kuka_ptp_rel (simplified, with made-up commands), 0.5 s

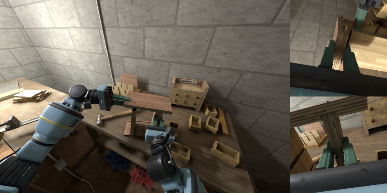R joints 39 7 -44 123 -55 -67 -122, 529 -95 974, 99 -14 -1, -14 -98 -14, 18. L joints 80 24 -33 81 119 -76 30, 559 51 1060, -14 -98 -14, 2 14 -99, 18. Torso joints 407. Base. Head -4 35. Camera 201 -7 1331, 82 -6 -57, -7 -100 0

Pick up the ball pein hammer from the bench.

R: PTP_REL {A1 -0.78, A2 0.12, A3 0.87, A4 0.44, A5 0.21, A6 0.67, A7 2.24}
R: GRIP(0.2)
L: PTP_REL {A1 0.01, A2 -0.67, A3 -0.40, A4 0.20, A5 -0.55, A6 0.70, A7 0.30}
L: GRIP(0.0)
